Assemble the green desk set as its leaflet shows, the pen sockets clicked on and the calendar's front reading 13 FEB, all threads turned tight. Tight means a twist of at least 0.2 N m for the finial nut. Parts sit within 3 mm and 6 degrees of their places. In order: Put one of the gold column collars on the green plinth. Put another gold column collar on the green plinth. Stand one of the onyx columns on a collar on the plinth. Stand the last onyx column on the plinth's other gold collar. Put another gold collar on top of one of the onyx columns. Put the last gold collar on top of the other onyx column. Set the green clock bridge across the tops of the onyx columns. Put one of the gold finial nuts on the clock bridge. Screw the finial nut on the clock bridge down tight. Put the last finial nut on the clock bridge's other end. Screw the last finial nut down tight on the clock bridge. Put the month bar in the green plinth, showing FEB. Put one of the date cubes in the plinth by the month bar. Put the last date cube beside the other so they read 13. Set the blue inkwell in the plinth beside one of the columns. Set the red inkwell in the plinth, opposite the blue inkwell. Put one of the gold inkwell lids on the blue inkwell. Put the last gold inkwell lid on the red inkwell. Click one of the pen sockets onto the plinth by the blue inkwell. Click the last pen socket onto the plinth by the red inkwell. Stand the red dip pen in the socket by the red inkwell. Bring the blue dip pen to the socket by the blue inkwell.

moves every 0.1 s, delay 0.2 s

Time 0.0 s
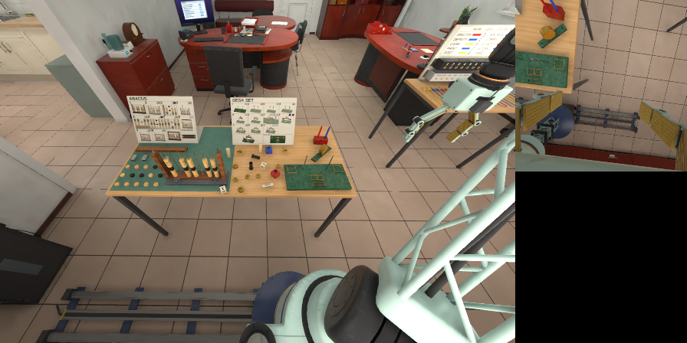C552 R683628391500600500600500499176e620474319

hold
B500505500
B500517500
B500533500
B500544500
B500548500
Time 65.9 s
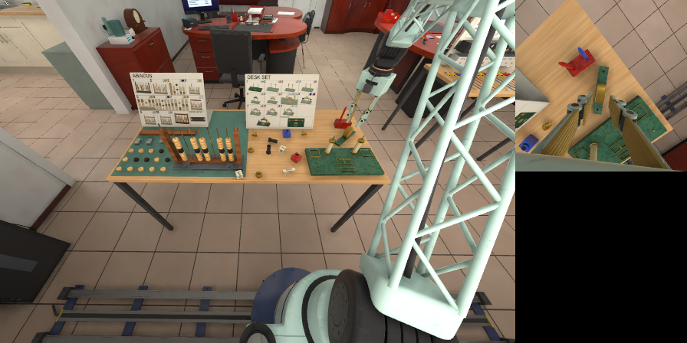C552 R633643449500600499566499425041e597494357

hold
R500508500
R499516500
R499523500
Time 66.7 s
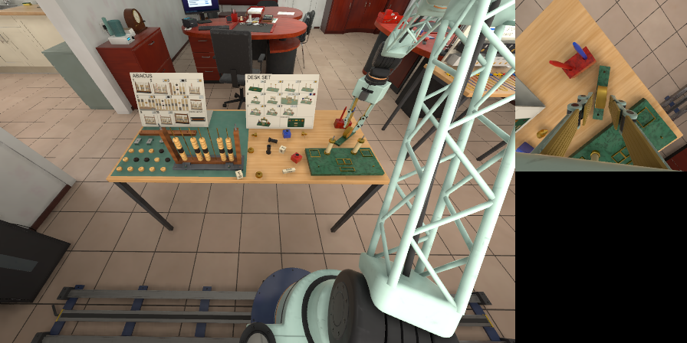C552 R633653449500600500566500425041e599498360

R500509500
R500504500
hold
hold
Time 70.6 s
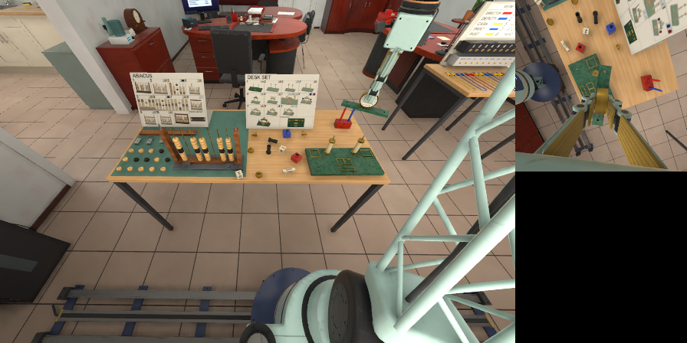C552 R612592413500600499546501589025e578457312

R500545499501477500500
R500534500501483499500
R500521500501489499500
R499508500
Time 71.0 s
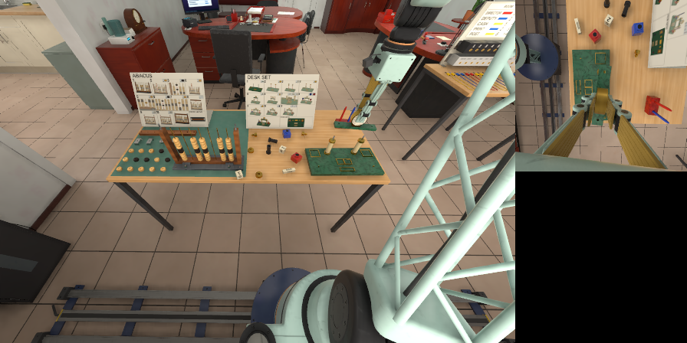C552 R612614413499600499510501600025e581462321

R500502500500499500500
R500499500
hold
hold
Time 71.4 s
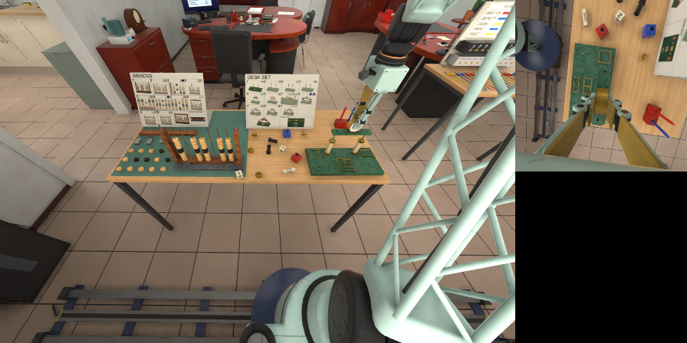C552 R612620413500600500500500600025e582464324

R500503500
R500507500500499500500
R500509500
R500507500
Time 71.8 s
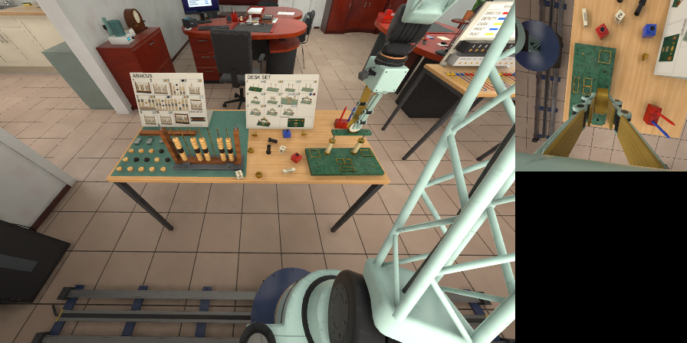C552 R612621413500600500500500600025e582464324

R500506500
R500507500
R500508500
R499508500
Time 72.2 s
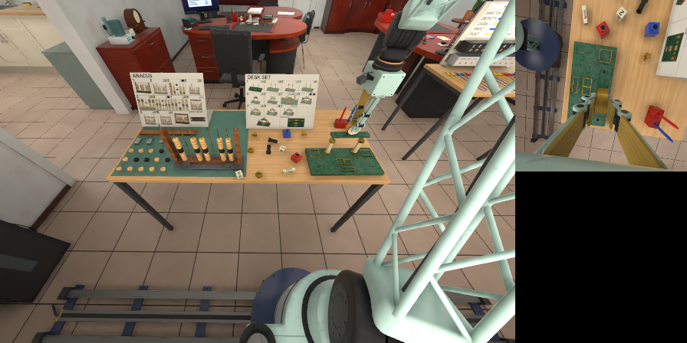C552 R612625413500600500499500600025e582465326

R499505500
hold
hold
R499499500
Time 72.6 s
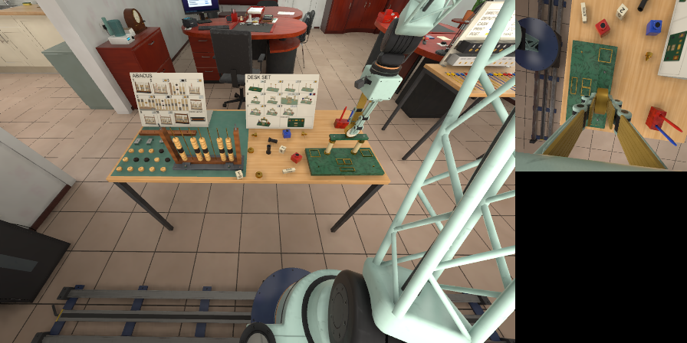C552 R612628413500600500499500600025e583466328

R500500499
R500500499501500500500
R501500499
R501499500
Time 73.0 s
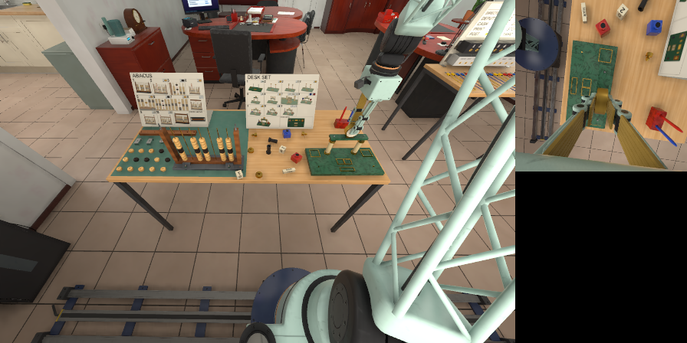C552 R612628413500600500499500600025e583466328

R501499501
R500500501
R500504501
R499507500
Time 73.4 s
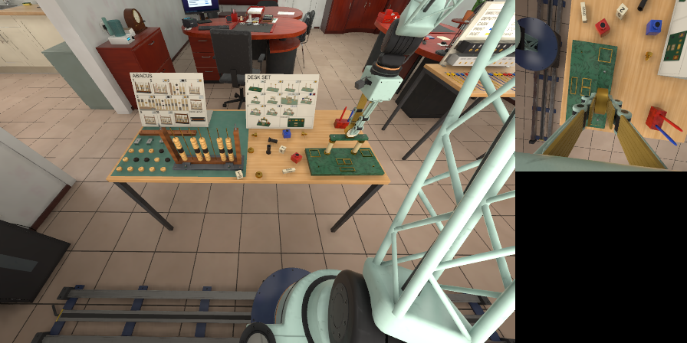C552 R612628413500600500499500600025e583466328

R499505500
hold
hold
hold
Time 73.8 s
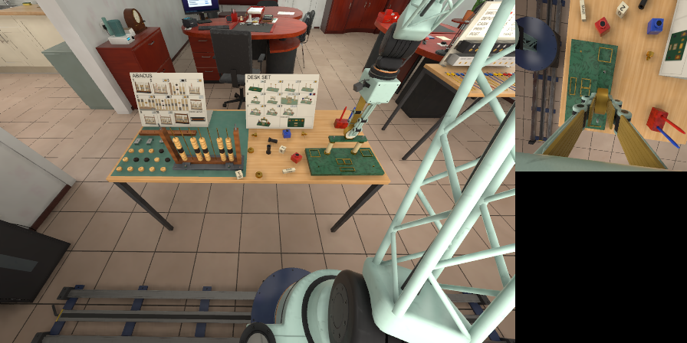C552 R612630413500600500499500600025e583467329

R500500500500500500513
hold
hold
hold
hold
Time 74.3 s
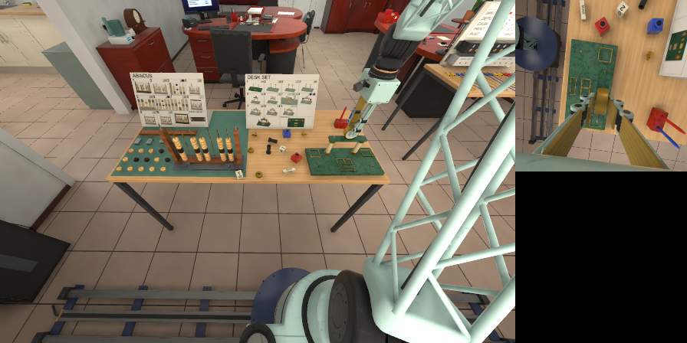C552 R612630413500600500499500600038e583467329

hold
R500494499
R500482500
R500470500
R500463500
R495468501
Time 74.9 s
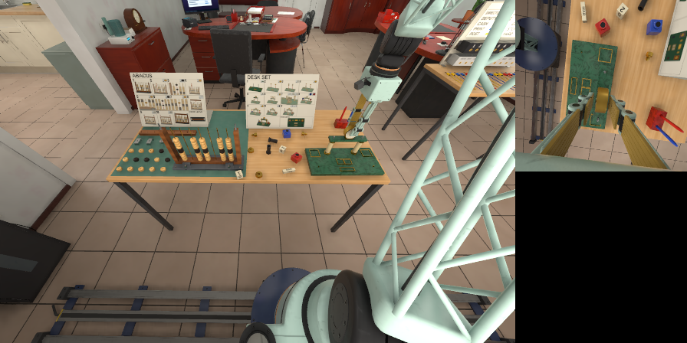C552 R612627413500600500499500600038e583466327

R487480504499500498500
R474495509499499495503
R460506512499499492500
R451513514500499491500
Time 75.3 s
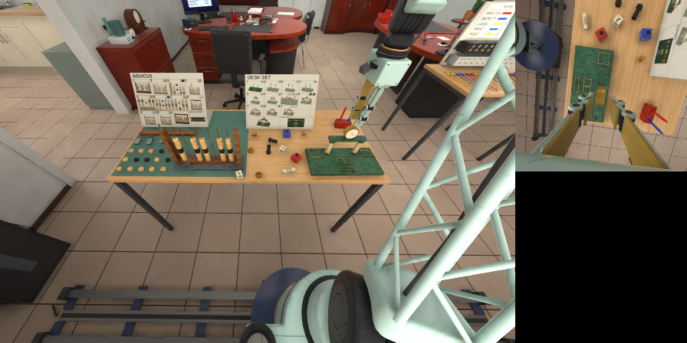C552 R610614414501600501499499600038e579462321

R449517516500499491500
R449518516501498491500
R448519516501498492500
R448518515501499492500
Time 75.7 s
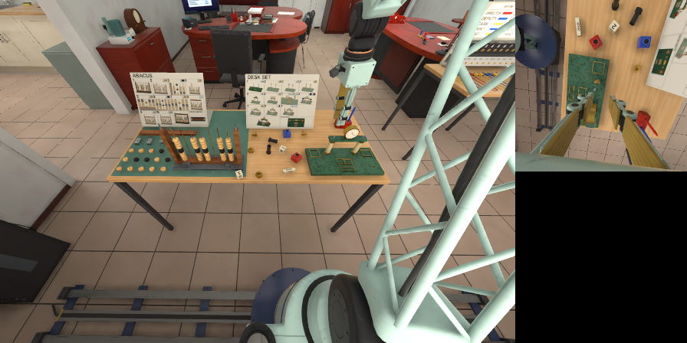C552 R591619419514599500498500600041e566463327

R449519516501499492500
R449520516501498492500
R449519515501498492500
R449519515501499492500
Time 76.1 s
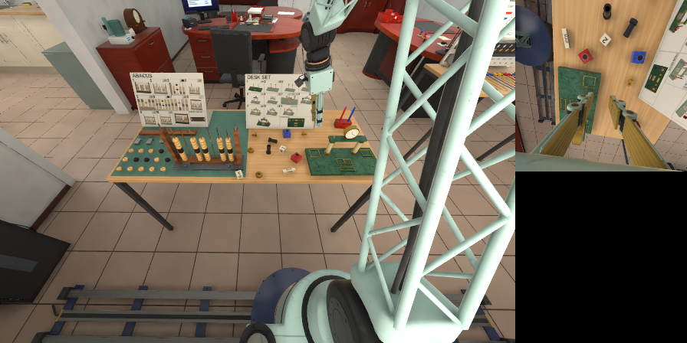C552 R566628427529596501496500600041e546470338

R449519516501499492500
R449520516501498492500
R449520515501498492500
R449519515502498491500
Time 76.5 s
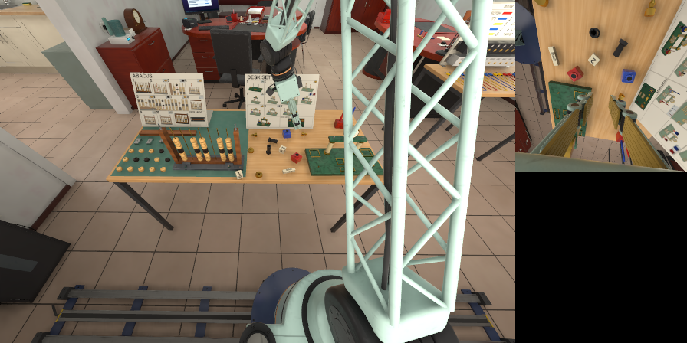C552 R547635433539592501495501600041e532478346

R450520516502498491500
R449520515501499492500
R450520515501499492500
R449520515502498491500
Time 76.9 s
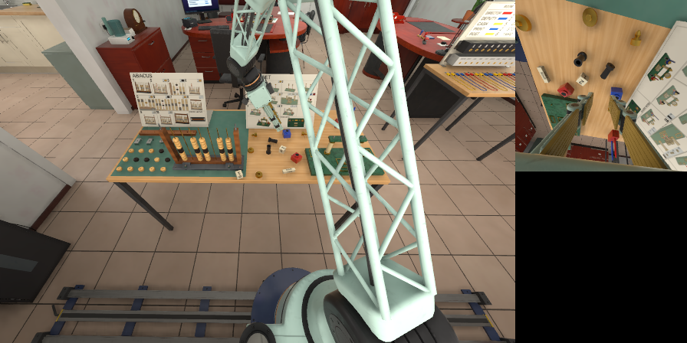C552 R523644441553585503493501600041e508495357

R449520516502498491500
R451519516502498491500
R453518515502498492500
R460516512502498493500
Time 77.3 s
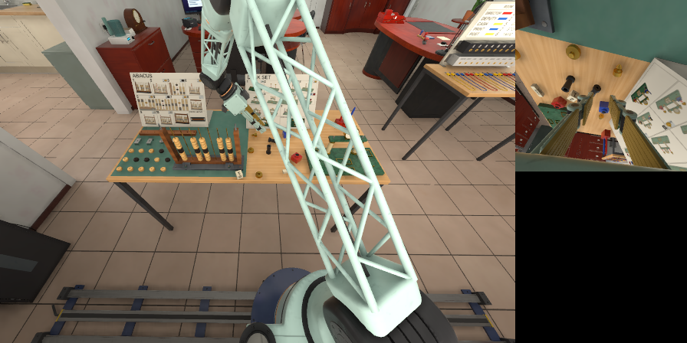C552 R503651446562579504492501600041e493509362

R472512509502498495500
R485507506501498497500
R494502502
R499501501501499500500
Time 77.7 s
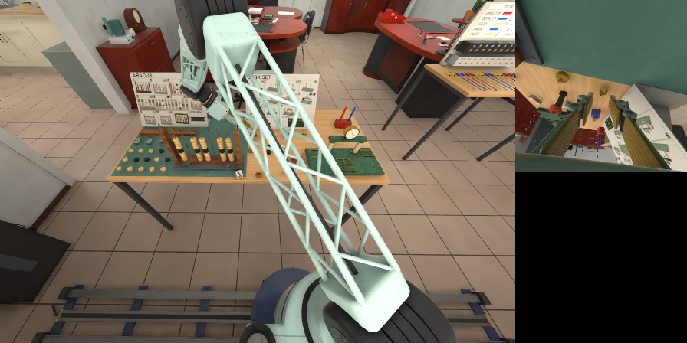C552 R485658452570571506490501600041e476528366

R501499500
hold
R504504501
R511511502
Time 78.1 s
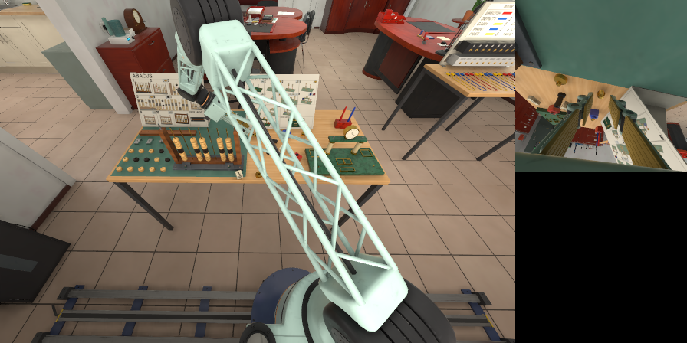C552 R485658452571571508489500599041e476528366

R517517502
R519519501
R516517502
R512512502
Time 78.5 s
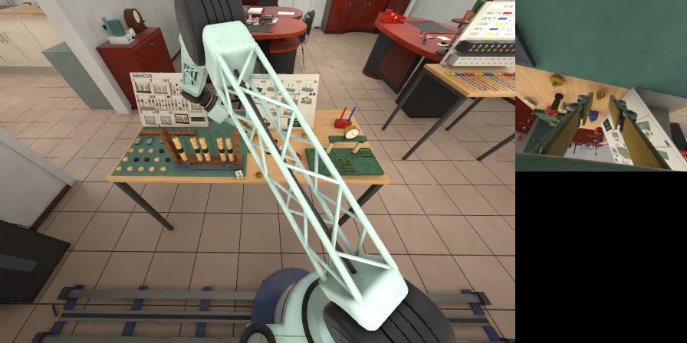C552 R490663453570571507489500599041e478530368

R507506501
R503502500
hold
hold
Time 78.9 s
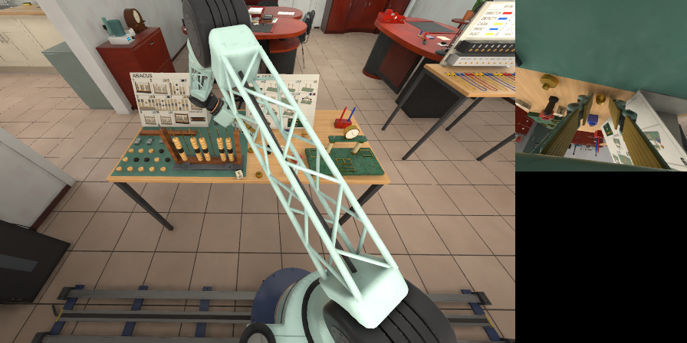C552 R494668453570571508489500599041e480531370

R500500500500500500473
hold
hold
hold
hold
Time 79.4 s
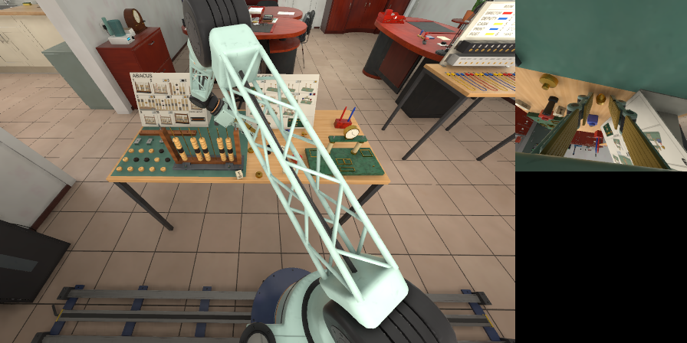C552 R494668453570571508489500599036e480531370

hold
hold
hold
R500490500
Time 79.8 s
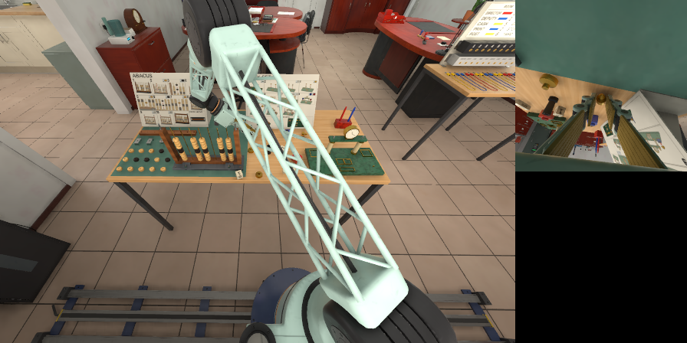C552 R494668453570571508489500599024e480531370

R500478500501500500500
R500468499509503501500
R502465499518507501500
R507463497524508500500
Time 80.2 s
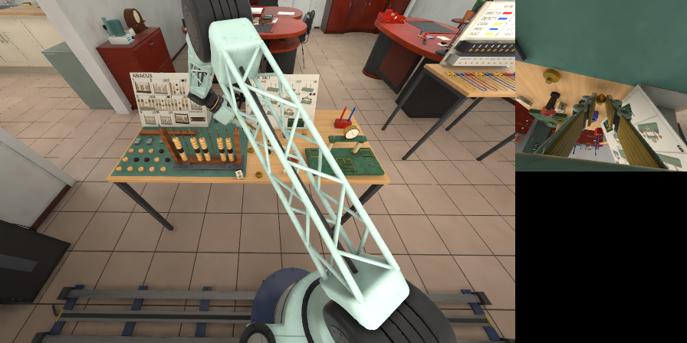C552 R494662453570571509489498599024e480528368

R511463495525509501500
R518464492525510503500
R525467489524510504500
R532474485524511505500
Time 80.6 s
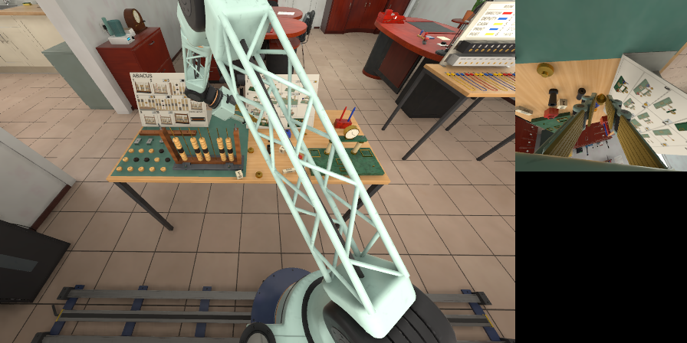C552 R499645451570566527504458591024e485507356

R537480483523512506500
R540487482522512507500
R542492482520512508500
R542496482520513510500
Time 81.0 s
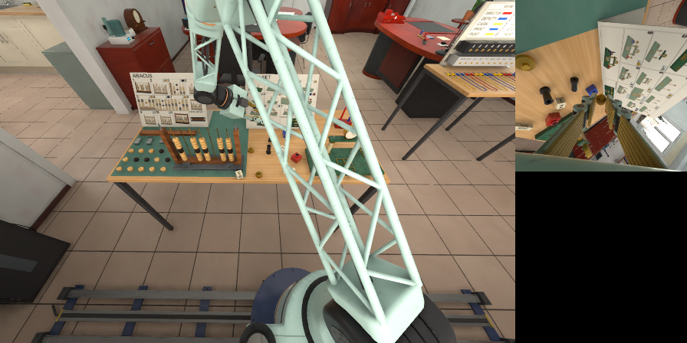C552 R512636445569561538519433572024e491495349

R542496481519513511500
R542496481519513513500
R542496481519514514500
R543496481518514515500
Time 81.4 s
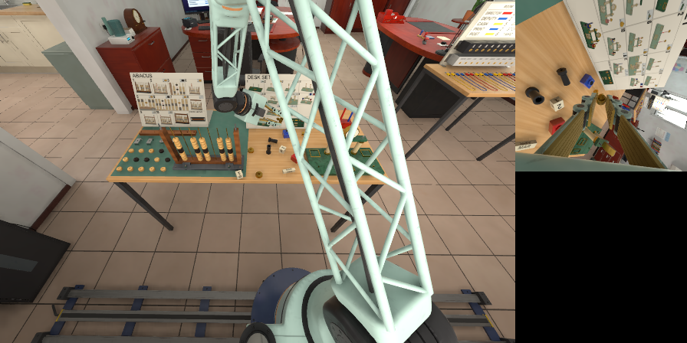C552 R530634437567559545541420544024e501485344

R542497481517515516500
R542497481517516517500
R542496481517517518500
R542496481517517519500
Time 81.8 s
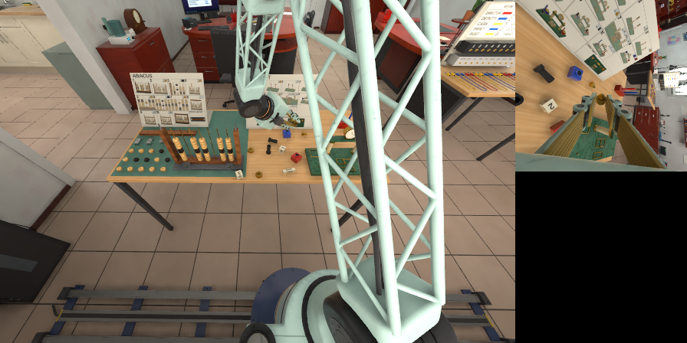C552 R550633428561562550568427506024e517475338

R541497481516517519500
R540497482515518518500
R540496482515519518500
R539496482515519519500
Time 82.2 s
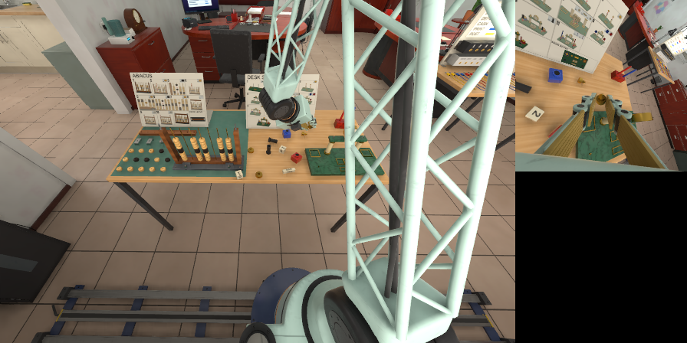C552 R566632421556565551582448476024e528469333

R538497482514519519500
R536497484513519517500
R532498486511518515500
R524498489508513511500
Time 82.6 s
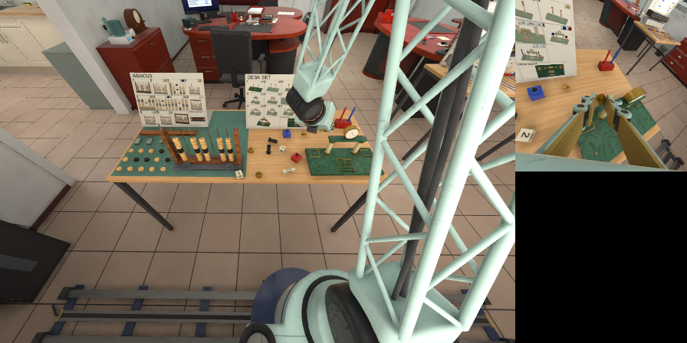C552 R582630414551569551581481445024e542463327

R515499492506509507500
R507499497503505503500
hold
hold
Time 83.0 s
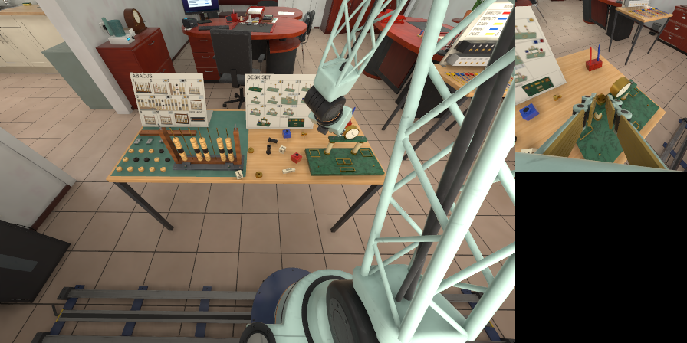C552 R591630410549571551571500430024e551460323

R500500500
hold
R500504500
R499508499
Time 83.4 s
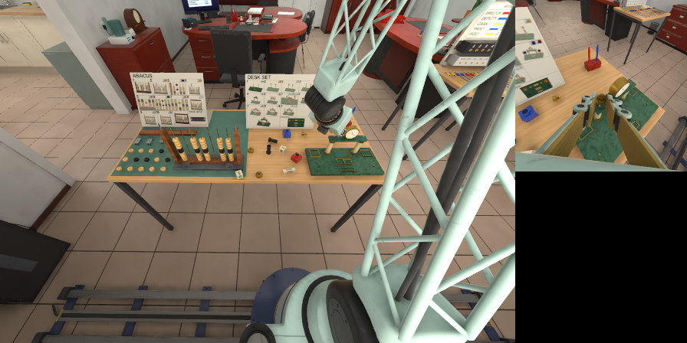C552 R591630410550571550571500430024e551460323

R499509500
R499508499
R500508500
R500507500
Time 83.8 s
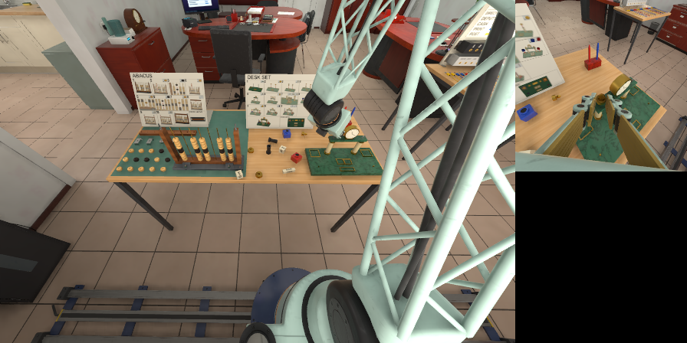C552 R591633410550571550571500430024e551462326

R500507500
R500507499
hold
R500501500
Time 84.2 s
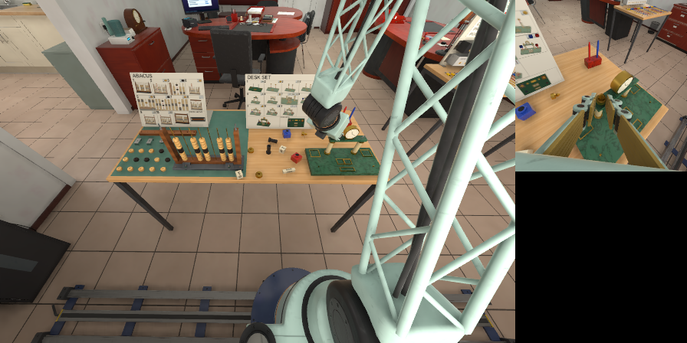C552 R591636410550571550571500430024e550464329

hold
R500500500500500501500
hold
hold
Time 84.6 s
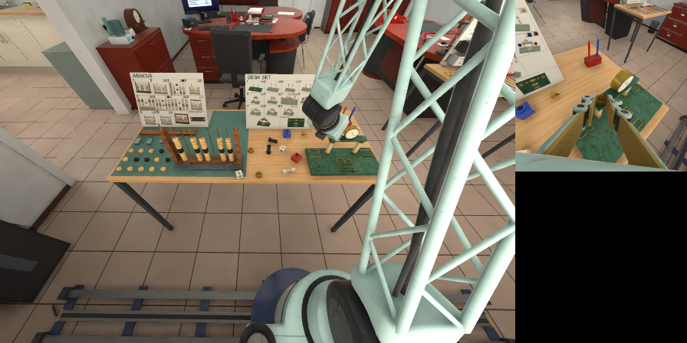C552 R591636410550571550571500429024e551464330

R500500500500500500512
R500500500500500500500
hold
hold
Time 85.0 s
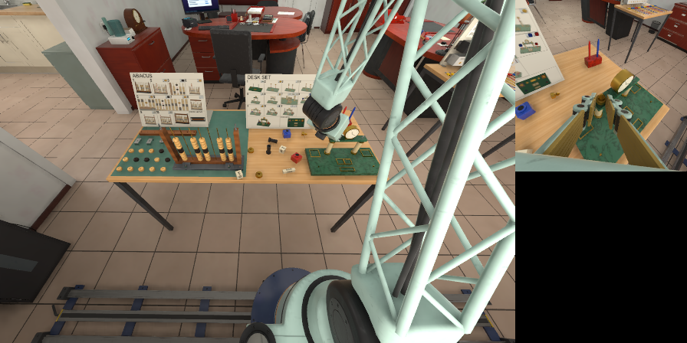C552 R591636409549571550571500430024e551464330

hold
hold
R499499499
R495493495
R491486490
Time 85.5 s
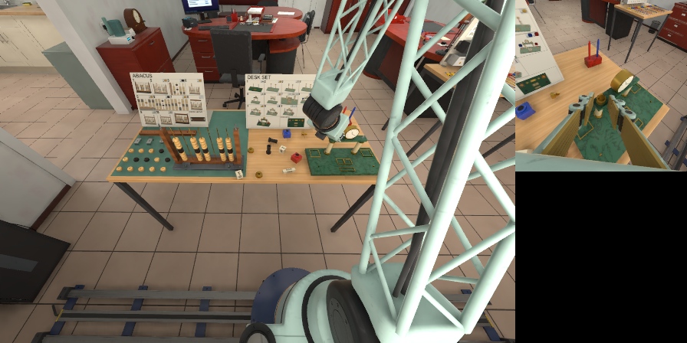C552 R591636409549571550571500430037e551464330

R491485490497499498500
R494489495494497496500
R497494499489495492500
R500494499487494490500
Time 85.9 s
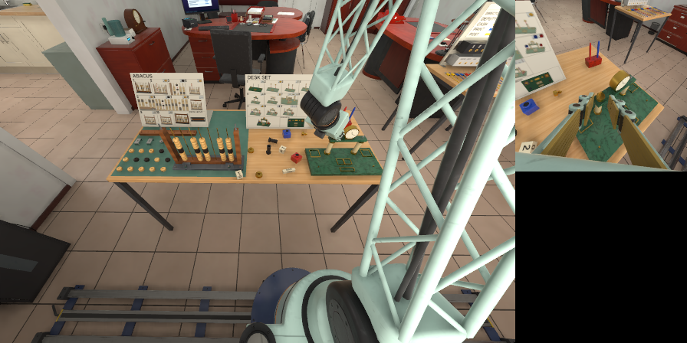C552 R588631406550571549572497431037e549461324

R500495501485494490500
R502495501485495491500
R501496502484495493500
R502496501484494495500
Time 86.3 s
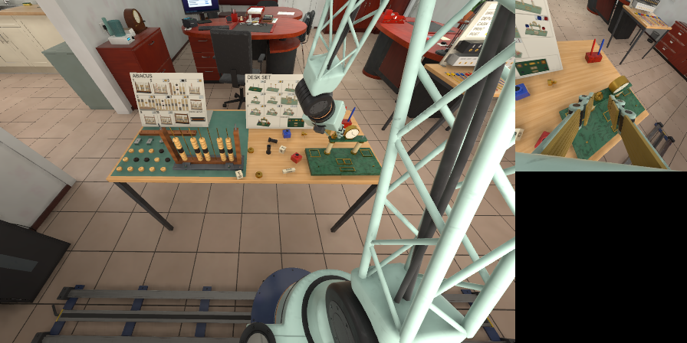C552 R588629406556573540576474441037e546460322

R502496501484494496500
R503496502484494497500
R503497503485494500500
R503497503485494502489
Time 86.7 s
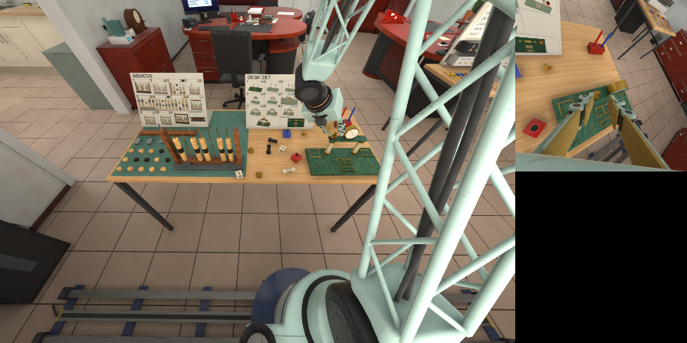C552 R589627406558577527578457456037e546460323

R503497503486494504500
R503498504486493506500
R504498503487493507500
R503499503487492509500
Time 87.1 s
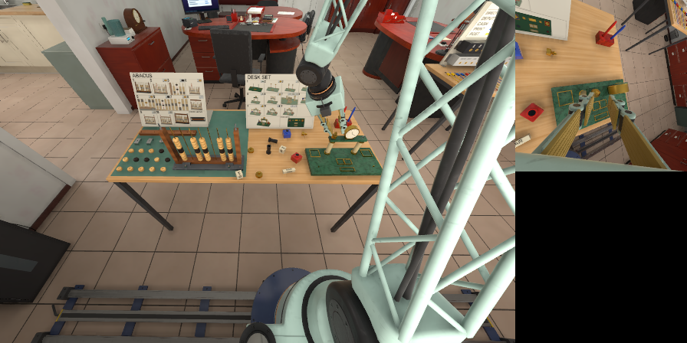C552 R590626408552584513584452476026e550461324

R503500503489491510500
R504500503491490512500
R504500504492490513500
R504499504492490513500
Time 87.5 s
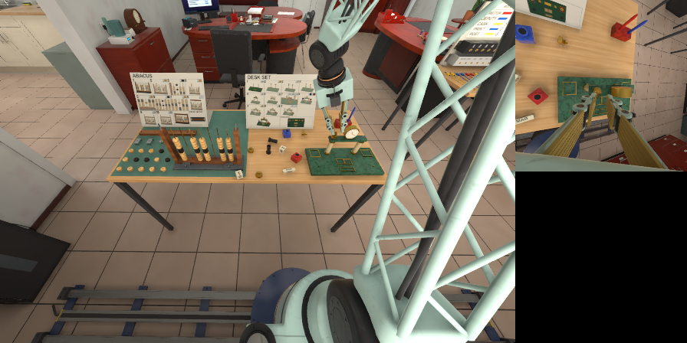C552 R591625409538592504592462494026e556461324

R503500504494490514500
R503500503496489515500
R504499503498488516500
R504500504499488515500
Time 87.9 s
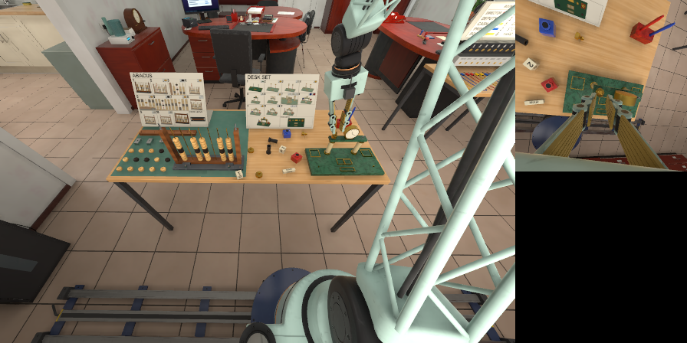C552 R592625411519598499597481512026e565462325

R505502504500491512500
R505505505500494509500
R503511503500497505500
R501515501
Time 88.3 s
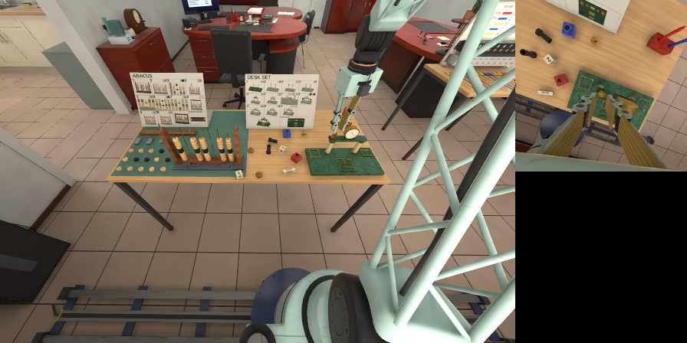C552 R594626412502600500597498526026e573463326

R500516500
R500513500501497500500
R500507500501483500500
R500501499500468500500
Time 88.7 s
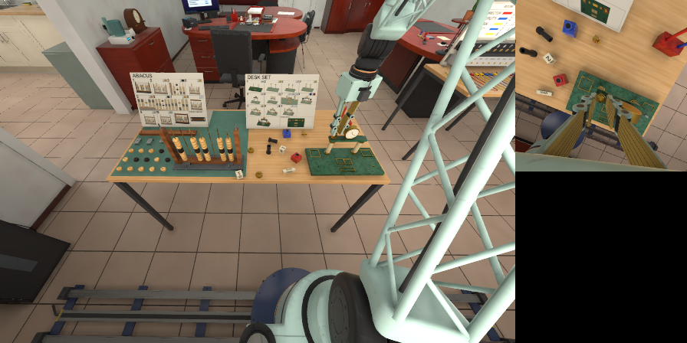C552 R595632413500600500596500528026e575466330

R500499500500461500500
R500500500500459500500
R500501500500459500500
R500500500500459500500
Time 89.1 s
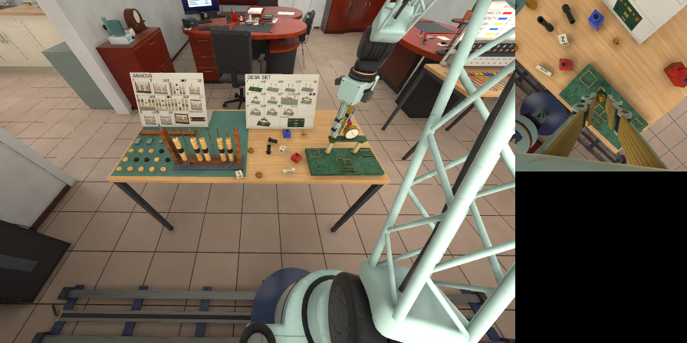C552 R595632413500600500568500573026e575466330

R500500500500459500500
R500500499500460500500
R500500500500460500500
R500500500500459500500
